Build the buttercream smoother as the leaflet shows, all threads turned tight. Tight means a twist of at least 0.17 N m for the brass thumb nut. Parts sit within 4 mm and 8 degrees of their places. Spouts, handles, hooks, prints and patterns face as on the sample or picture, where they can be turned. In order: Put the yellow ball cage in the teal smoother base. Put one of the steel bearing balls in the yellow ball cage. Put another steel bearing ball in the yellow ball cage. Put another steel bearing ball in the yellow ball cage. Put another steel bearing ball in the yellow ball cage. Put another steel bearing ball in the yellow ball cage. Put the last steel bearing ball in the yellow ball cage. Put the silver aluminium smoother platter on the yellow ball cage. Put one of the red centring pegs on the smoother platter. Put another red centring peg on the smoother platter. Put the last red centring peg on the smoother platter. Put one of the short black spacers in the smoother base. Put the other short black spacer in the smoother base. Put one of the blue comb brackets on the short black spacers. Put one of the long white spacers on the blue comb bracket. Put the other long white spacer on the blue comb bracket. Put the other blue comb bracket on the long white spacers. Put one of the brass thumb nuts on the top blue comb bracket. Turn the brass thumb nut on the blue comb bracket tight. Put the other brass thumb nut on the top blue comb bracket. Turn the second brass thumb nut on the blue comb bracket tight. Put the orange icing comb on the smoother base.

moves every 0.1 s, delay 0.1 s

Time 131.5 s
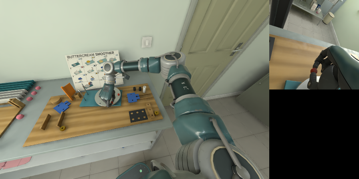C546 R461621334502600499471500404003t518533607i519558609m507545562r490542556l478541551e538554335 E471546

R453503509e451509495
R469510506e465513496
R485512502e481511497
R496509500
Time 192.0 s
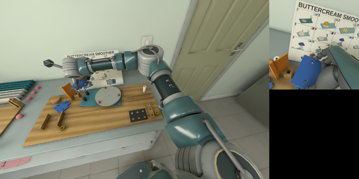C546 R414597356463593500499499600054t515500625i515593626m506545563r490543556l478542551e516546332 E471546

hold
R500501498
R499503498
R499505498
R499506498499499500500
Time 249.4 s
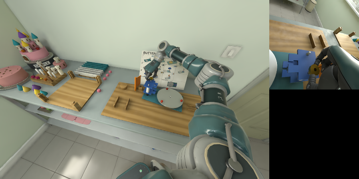C546 R530608377501600497419499441011t518529606i518564608m506545563r490543556l478542551e580559322 E471546

R499500500
hold
R498501498
hold
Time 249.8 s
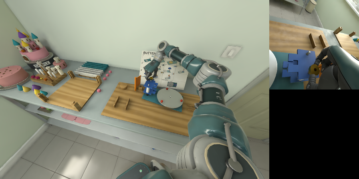C546 R530608378502600496419499442011t518529606i518564608m506545563r490543556l478542551e579559323 E471546

R499499496
R500499496
hold
R501500498
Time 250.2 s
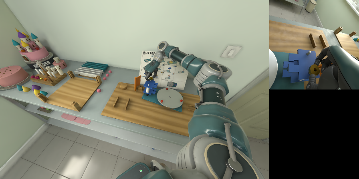C546 R530608377502600496419499442011t518528606i518564608m506545563r490543556l478542551e579560322 E471546

hold
R500500499
R499500500
R499501500
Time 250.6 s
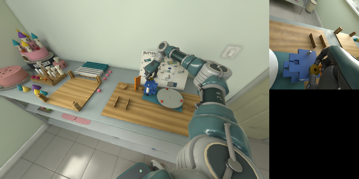C546 R530609377502600496419499441011t517528606i518564608m506545563r490543556l478542551e579560322 E471546

R498501499
hold
R498500497
R499500497
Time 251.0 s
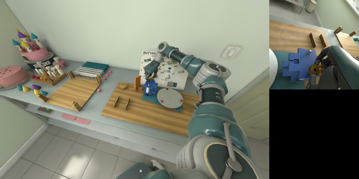C546 R530609378502600496419499442011t518528606i518564608m506545563r490543556l478542551e579560323 E471546

hold
R500500497
hold
hold
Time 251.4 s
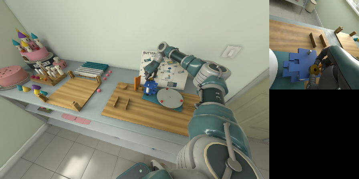C546 R530610377502600496419499442011t518528606i518564608m506545563r490543556l478542551e579560323 E471546

hold
R499501498
R499502498
R499503498500500501500
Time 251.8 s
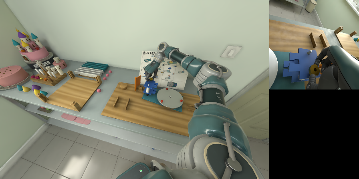C546 R530610377502600496419499442011t517528606i518564608m506545563r490543556l478542551e579560322 E471546

R499503497
R499502497
R499499498
hold
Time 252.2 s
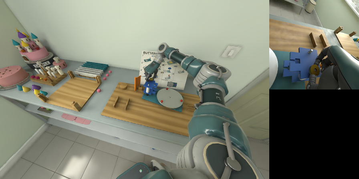C546 R530611377501600496419498442011t517528606i518564608m506545563r490543556l478542551e579561322 E471546

hold
hold
Rt501504499
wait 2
R499499497t500502499i500496499
Rt500500499i500500501
Rt500499500i500501500
Rt500498500i500502499
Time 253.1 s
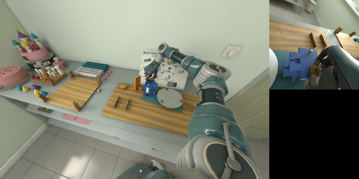C546 R530611377501600495419498442013t517527607i518565609m506545563r490543556l478542551e579561322 E471546

Rt500498500i500502499
Rt500497500i500503500
Rt499491500i499509500m500499505r500500503l500500502
Rt498487503i498513503m500498507r500500504l501498505
Rt498484511i498516512m500499507r500499504l501497506
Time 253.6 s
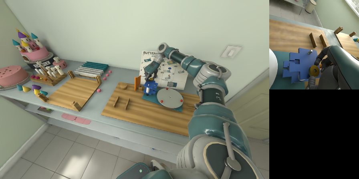C546 R530611377501600495419498441020t517522607i518570608m506544564r490543557l478542551e579561323 E471546

Rt499487515i498516516m500500506r500498506l500499503
Rt500490513i499510512l500500502
Rt501495506i500506506r500498503l500500502
Rt501500502i501504502m500500501r500500502
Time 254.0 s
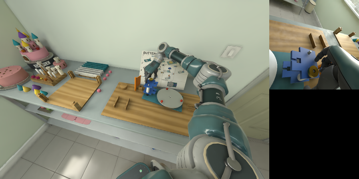C546 R530610378500600495419497442048t515504622i514590624m506543573r490541564l478540557e579560323 E471546

Rt499500500r500500502
Rt499499500r500500501l501500501
hold
Rl500499501
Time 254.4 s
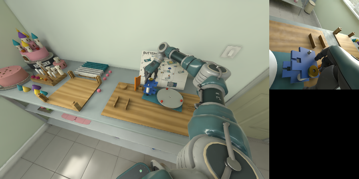C546 R530610378499600495419497442051t515503624i514593626m506543574r490541566l478540559e579560323 E471546

R499503498501499498500i502499500l500499501
R499502498
R500500498
R501498498i502498501
R501495498502500499500
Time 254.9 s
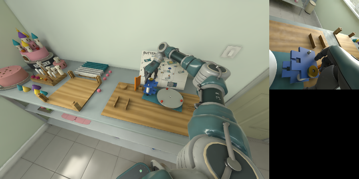C546 R530609378500600495419497441052t515502624i515593625m506543574r490540566l479539560e579560323 E471546

R502493498
R503492499
R504493500i500499500
R504493501501500500500i499500499
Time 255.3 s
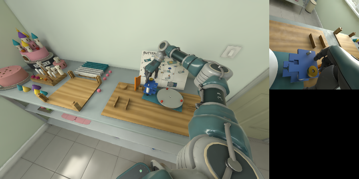C546 R531607378501600497419499441051t515502624i517592626m506543574r490540566l479539560e580560322 E471546

R504495501
R505496501501500500500i499501499
R506498501
R506499501501500500500
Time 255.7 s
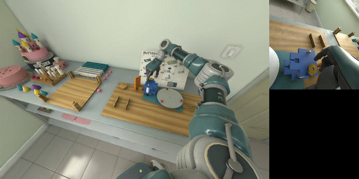C546 R533606379501600498419499441051t515502624i516591625m506543574r490540566l479539560e580559322 E471546

R505500501
R504501501
R503500500
R502500499501500499500
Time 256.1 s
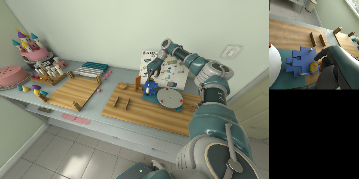C546 R535606380500600498419499441051t515502624i515592625m506543574r490540566l479539560e580559322 E471546

R501499504
R501499513
R504500518
R510500516i499497501
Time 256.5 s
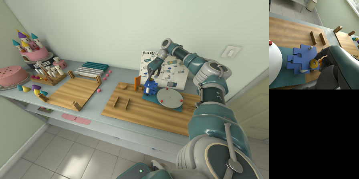C546 R536606383501600499419500441052t515502624i516594625m506543574r490540566l479539560e577559324 E471546

R517500507500500500500i499495501
R521500497i501492501
R518500486i502492501
R512499477i504495501
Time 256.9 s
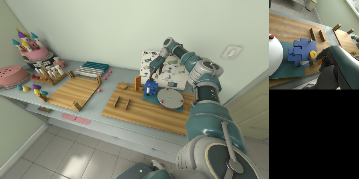C546 R541606387500600499419500442052t515502624i511593625m506543574r490540566l479539560e574559325 E471546

R502500473i504501501
R489499479i503504500
R481500491i501504500e499499501
R479500501i499503499e490498506
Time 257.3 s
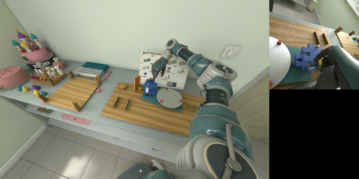C546 R542606380501600499419500441049t515502624i516588626m506543574r490540566l479539560e582560321 E471546

R484500510e481498513
R490499516i498501500
R500499518i498499500
R510499515i498496501
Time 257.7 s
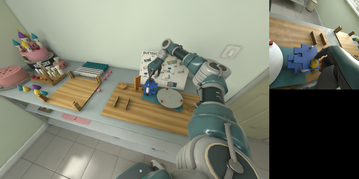C546 R536606383501600498419500441052t515502624i516595625m506543574r490540566l479539560e577559324 E471546

R517500506
R520499496i500494501
R518499487i502493501
R513499478
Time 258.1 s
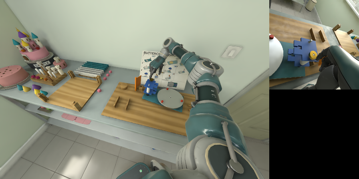C546 R541606387500600499419500442052t515502624i511594625m506543574r490540566l479539560e575559325 E471546

R505500472i504499500
R491500476i503505500
R481500489i502505500
R478501502i500503500
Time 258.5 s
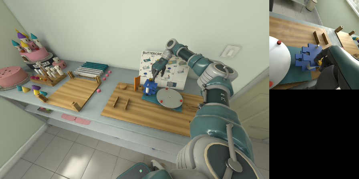C546 R542606380501600499419500442049t515502624i515588626m506543574r490540566l479539560e582559321 E471546

R481500506i499502500
R484499505i498502499
R490499502i498500500
hold
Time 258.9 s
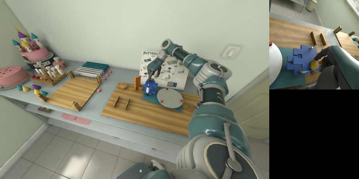C546 R535606381501600499419500441051t515502624i515592625m506543574r490540566l479539560e579560323 E471546

hold
hold
Ri501500500
R500499500
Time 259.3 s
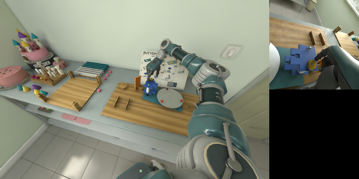C546 R534606381501600499419500441051t515502624i514592626m506543574r490540566l479539560e578560323 E471546

R504499506
R509499511
R514500513
R516500510
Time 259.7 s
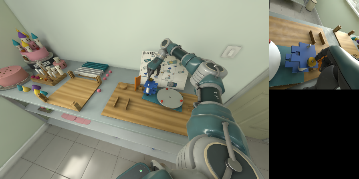C546 R536606384501600499419500441052t515502624i515594625m506543574r490540566l479539560e575560325 E471546

R519500502i500494501
R521499492i502491501e511497493
R517499482i504491501e521496488
R510500473i505493501e523500486
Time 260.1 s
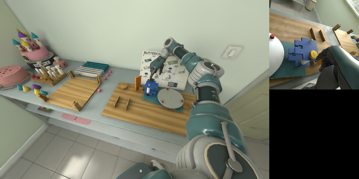C546 R542606387500600499418500443052t515502624i511594625m506543574r490540566l479539560e576559324 E471546

R497500474i504501501e516504490
R485499484i502503500e505502496
R478500497i500504500
R479500506i499503500
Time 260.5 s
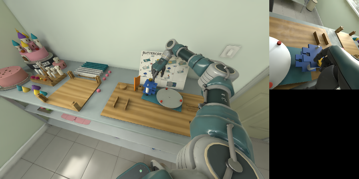C546 R541606380501600499419500442049t515502624i516588626m506543574r490540566l479539560e582559321 E471546

R487500513i498503500
R495500518i497500500
R506500517i497497500
R514500512i498495500
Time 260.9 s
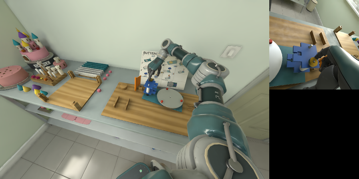C546 R536606384501600498419500441053t515502624i516596625m506543574r490540566l479539560e576559325 E471546

R520499501i499494500
R520499492i501494501
R515499482i503495501
R507500475
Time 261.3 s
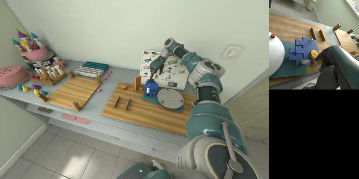C546 R542606386500600499418500442050t515502624i512590625m506543574r490540566l479539560e576559324 E471546

R494499477i503502500
R485499485i502504500
R480500496i500503500
R481500505i499504500e486497510
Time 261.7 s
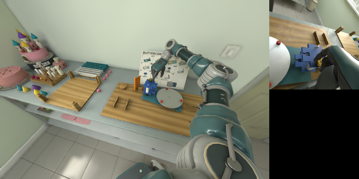C546 R541606380501600499419500441049t515502624i516588626m506543574r490540566l479539560e582560321 E471546

R486500514
R494499519i497500500
R505500517i498497500
R514499511i499495500
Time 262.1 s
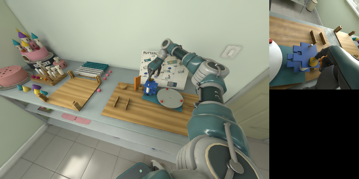C546 R536607385501600498419500441053t515502624i515596625m506543574r490540566l479539560e574559326 E471546

R520499501
R520499492i501494501
R515499482i503495501
R507500474
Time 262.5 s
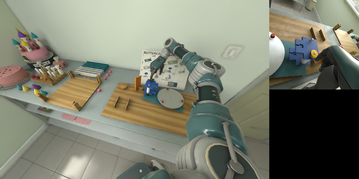C546 R542606386500600499418500442050t515502624i512590625m506543574r490540566l479539560e576558324 E471546

R494499476i503502500
R484499485i501503500
R480500497i500503500
R481500506
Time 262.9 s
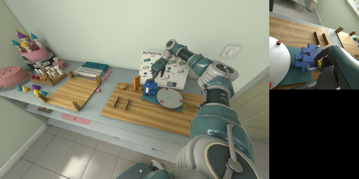C546 R541606380501600499419500441050t515502624i515589625m506543574r490540566l479539560e582559321 E471546

R486500514
R494500518i497499500
R505500517
R515499511i499495500
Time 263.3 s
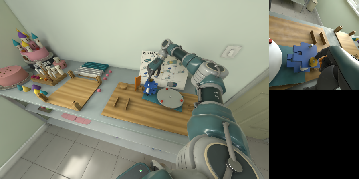C546 R536607384501600498419500441053t515502624i515596625m506543574r490540566l479539560e576560325 E471546

R520499501
R520499491i501493501
R518499480i503495501e523499487
R513500472e527498484
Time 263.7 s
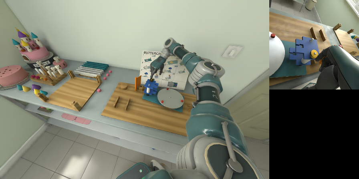C546 R542607386500600499418500442050t515502624i512589625m506543574r490540566l479539560e576559324 E471546

R497499473i502503500
R480499481i501503500
R471500495i500503500
R472500505
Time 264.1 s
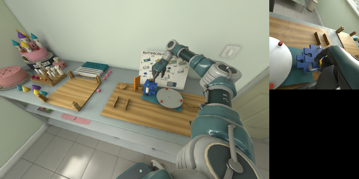C546 R540607378501600499419500441050t515502624i515590625m506543574r490540566l479539560e583559320 E471546

R483499506
hold
hold
hold
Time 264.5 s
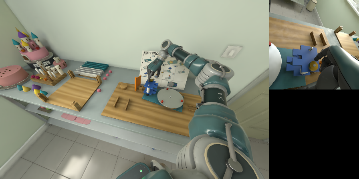C546 R535607379501600499419500441051t515502624i515591625m506543574r490540566l479539560e581559322 E471546

R499499498t500501500
R497500498t500504497i500494493
R496500497t500510490i500489485
R494499495t501512483i501489483
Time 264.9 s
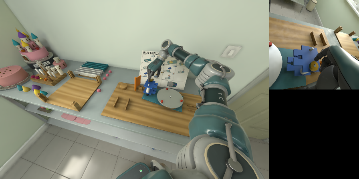C546 R535607379501600499419500441048t515504624i515589624m506543574r490540566l479539560e580559322 E471546

R493499493t501510486i501500500
R492500492t501510492i500508510
R492502493t499500501i500497497l500500499
R493503495t500502499i500497495l501500500
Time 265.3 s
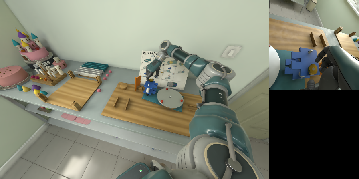C546 R532607378501600499419500441031t517518607i515584618m506543574r490540566l479539560e581559321 E471546

R495505496t500503499i501494490
R497506497t500501498i501492495
R498506497t500503499i500497496
R499506498i500497500
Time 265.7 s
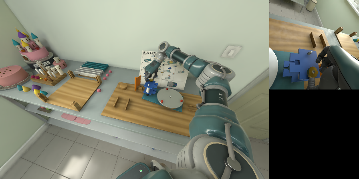C546 R530609377501600499419500441024t516521607i516576608m506543574r490540566l479539560e581560321 E471546

R500505498t500499500i500499500
R500504499t500500499i501495499m500500499r500500499l500500499
Rt500501500i500498500m500500501r500500501l499500500
Rt500501500i500498500m500501500r499500500
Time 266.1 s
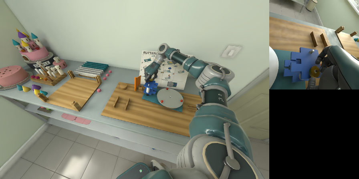C546 R530611376501600499419500441022t516521606i517572607m506543574r490540566l479539559e581561321 E471546

Ri500500501m500500501r500500501
Rl501500500
Rl501500500
hold
Rt501504501i501495500
Rt501505500
Ri501495500
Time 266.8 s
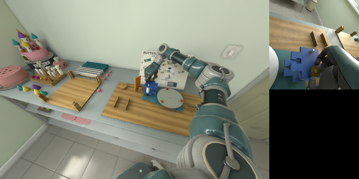C546 R530612377501600499419500441015t517525607i518567608m506543575r490540567l479539560e581561321 E471546

Rt500498500i500495500
Ri500497500
Rt500506498i501493497m500500498r500500498l500500499
Rt501515495i502487493m500500497r500500497l500500497
Rt502520492i504483489m500500497r500500497l501500497
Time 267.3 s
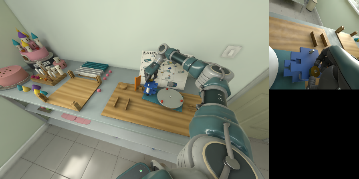C546 R530612376501600499419500441014t517525606i518564608m506543574r490540566l479539559e581561321 E471546

R499499499500508500500t502517493i504484490m500500497r500500497l501501497
R499499499500521500500t502514495i503485493m500500497r500500497l501501497
R500499499500532501500t501510496i500488494m500500497r500500497e525497482
R500499499501536501500t503512495i497487493m500500497r500500497l500500498
